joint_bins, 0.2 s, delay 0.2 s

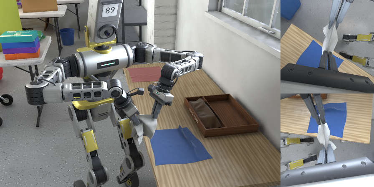R joints 96 35 -93 105 -75 64 -21, 420 -16 194, 0 46 -89, 100 -1 0, 4. L joints 88 41 -80 108 99 -80 -24, 419 79 197, 0 -34 -94, -100 0 0, 5. Torso joints 322. Base. Camera 1305 -506 866, -77 44 -47, 50 86 0

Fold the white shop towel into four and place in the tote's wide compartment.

128 128 128 128 128 128 128 0 128 128 128 128 128 128 128 16 128 133 128 149
